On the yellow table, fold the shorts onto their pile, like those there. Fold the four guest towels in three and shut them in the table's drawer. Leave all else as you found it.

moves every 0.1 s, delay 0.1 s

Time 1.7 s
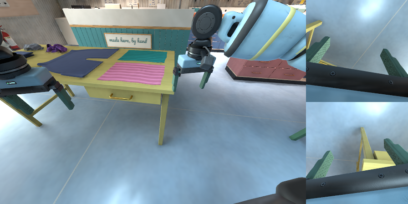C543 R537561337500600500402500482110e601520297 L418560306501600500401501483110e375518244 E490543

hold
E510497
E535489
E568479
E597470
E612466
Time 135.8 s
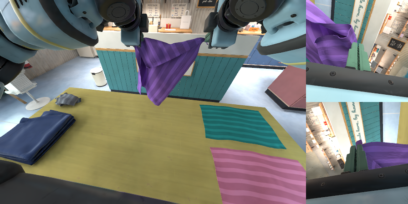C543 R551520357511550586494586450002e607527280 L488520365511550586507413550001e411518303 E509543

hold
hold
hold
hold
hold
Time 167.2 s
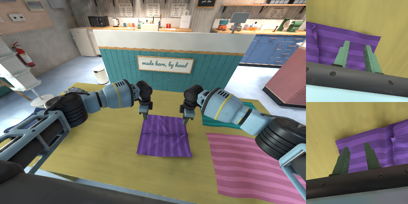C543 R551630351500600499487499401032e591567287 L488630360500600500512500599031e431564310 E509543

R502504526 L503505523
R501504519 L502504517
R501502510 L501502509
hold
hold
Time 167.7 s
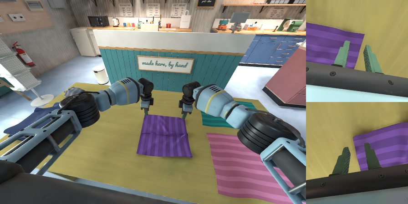C543 R552632360500600500487500401032e582566290 L489632368500600500512500599031e440564310 E509543

hold
R500505499 L500506501
R499510498 L500511502
R500512498 L500513502500501500500
R500511498 L500511502
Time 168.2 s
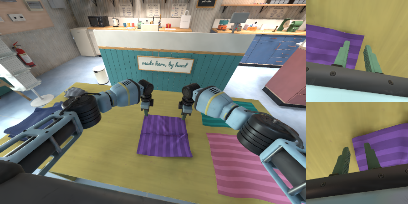C543 R552635359500600500487500401032e582568289 L489635368500600500513500599031e441566309 E509543

R500511498 L500512502
R500511498 L500511502
R500507499 L500507501
hold
hold
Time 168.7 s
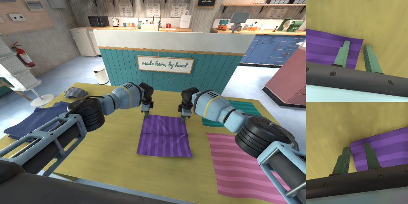C543 R552640358500600500487500401032e581570289 L489640369500600500513500599031e444568309 E509543

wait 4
R500499500
hold
hold
hold
R500501500 L500501500
R500502500 L500502500
R500502500500500500492 L500502500500500500492
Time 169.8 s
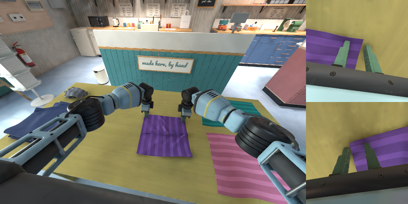C543 R552640358500600500487500401032e581570289 L489640369500600500513500599032e444568309 E509543

L500502500
R500501500
R500502500
R500503501500500500490 L500503500500500500490
R500503501500500500490 L500503500500500500490
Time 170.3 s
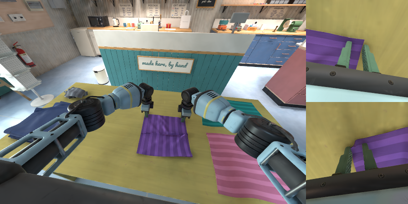C542 R552640358500600500487500401017e581570289 L489640369500600500513500599017e444568309 E509543

R500504500
hold
R500503500500500500493 L500503500500500500493
R500503500500500500493 L500503500500500500493
R501504500500500500503 L499503501500500500503
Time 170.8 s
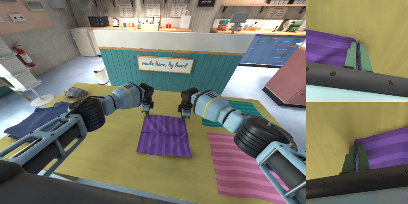C542 R551640359500600500487500401006e581570289 L489640369500600500513500599006e444568309 E509543

hold
R500503500499500500495 L499503501500500500495
hold
hold
hold
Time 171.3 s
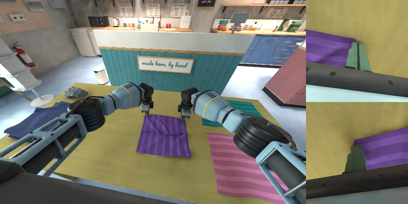C542 R551640358500600500487500401000e580570289 L489640369500600500514500599002e444568309 E509543

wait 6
L499504500
hold
L499503500
hold
hold
hold
L499504501
hold
hold
L499503500
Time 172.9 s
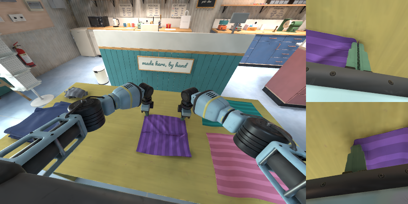C542 R551640359500600500487500401000e580570289 L489640369500600500514500599002e444568309 E509543

hold
hold
L500504500
hold
hold
hold
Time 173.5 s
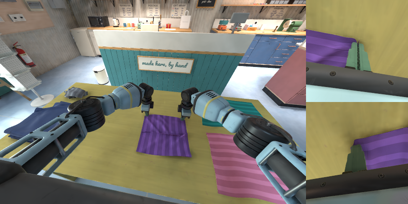C542 R551640358500600500487500401000e580570289 L489640369500600500513500599002e444568309 E509543

L499503500
hold
hold
hold
L500504500
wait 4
L499503500
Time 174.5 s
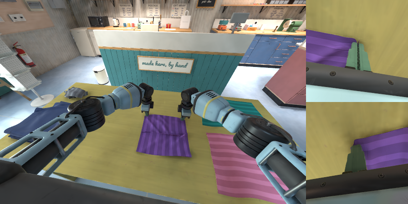C542 R551640358500600500487500401000e580570289 L489640369500600500513500599002e444568309 E509543

hold
hold
L500504500
hold
hold
hold
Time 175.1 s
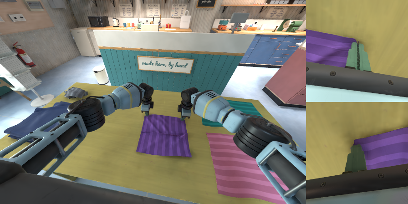C542 R551640358500600500487500401000e580570289 L489640369500600500513500599002e444568309 E509543

R501504500
hold
hold
L499503500
hold
R501503501
L500504500
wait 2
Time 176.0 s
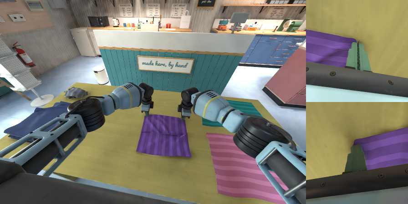C542 R552640359500600500487500401000e580570289 L489640369500600500513500599002e444568309 E509543

R500504500
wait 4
R501495500
R501491499500501500500
R501493500
R500498500
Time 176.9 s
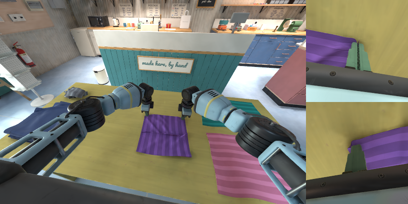C542 R552638358500600500486500401000e582569289 L489640369500600500513500599002e444568309 E509543

hold
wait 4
R500502500
hold
hold
hold
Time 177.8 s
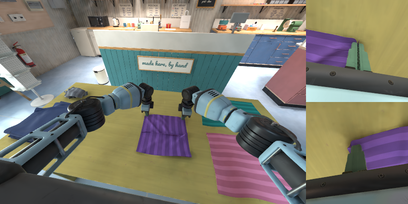C542 R552638358500600500486500401000e582569289 L489640369500600500513500599002e444568309 E509543

R500499500500500501534
R499497499
R499496498
R499497498500499500500
R500499499
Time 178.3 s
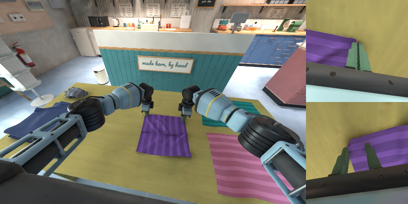C542 R551636357499600500487500401034e584569288 L489640369500600500513500599002e444568309 E509543

hold
hold
R501504499
R500507498
R500509498
R499508499500501499500
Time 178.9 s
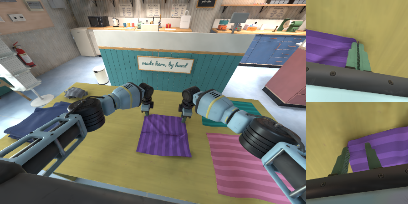C542 R551638356499600500487500401034e584570288 L489640369500600500513500599002e444568309 E509543

R500505499
R500502500500500500500
hold
hold
hold
R500502500
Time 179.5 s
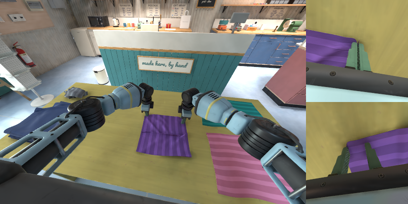C542 R551640356500600500487500401034e584571288 L489640369500600500513500599002e444568309 E509543

R500503500500500500492
hold
R500502501500500500493
R500503501
R500504500499500500490
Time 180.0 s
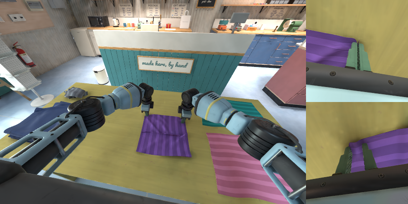C542 R551640356500600500487500401023e583571288 L489640369500600500513500599002e444568309 E509543

R500504500499500500490
R500504500500500500503
hold
R500503499500500500492
R500503500499500500492
